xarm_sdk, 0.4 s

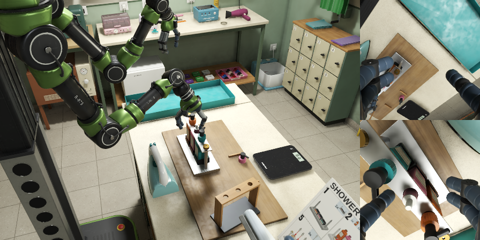R 552 -39 201, 0 0 -100, -87 49 0, 68, tips 0 -42 145, 12 42 147, -12 43 147. L 556 278 433, 0 0 -100, 79 62 0, 69, tips 0 44 146, 12 -43 147, -12 -43 147. Base. Camera 236 -1040 1006, 21 78 -59, 96 -28 -3
right.set_servo_cartesian([551.7, -38.6, 201.0, 179.9, -0.1, -119.5])
right.set_gripper_position(458)
right.move_thumb(0.0, -42.3, 145.3)
right.move_index(11.5, 42.4, 146.7)
right.move_middle(-11.5, 43.2, 146.6)
left.set_servo_cartesian([555.7, 278.5, 433.4, 179.9, 0.2, 128.3])
left.set_gripper_position(468)
left.move_thumb(0.0, 43.8, 145.8)
left.move_index(11.5, -42.9, 146.8)
left.move_middle(-11.5, -42.7, 146.7)
base.move(0.0, 0.0, 0.0)

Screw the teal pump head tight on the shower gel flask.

right.set_servo_cartesian([569.1, -78.9, 199.9, 179.9, 0.1, -119.5])
right.set_gripper_position(469)
right.move_thumb(0.0, -43.4, 145.3)
right.move_index(11.5, 42.7, 146.7)
right.move_middle(-11.5, 42.8, 146.6)
left.set_servo_cartesian([555.8, 278.3, 433.3, 179.9, 0.2, 128.3])
left.set_gripper_position(472)
left.move_thumb(0.0, 44.0, 145.8)
left.move_index(11.5, -43.2, 146.8)
left.move_middle(-11.5, -42.5, 146.3)
base.move(0.0, -0.1, 0.0)
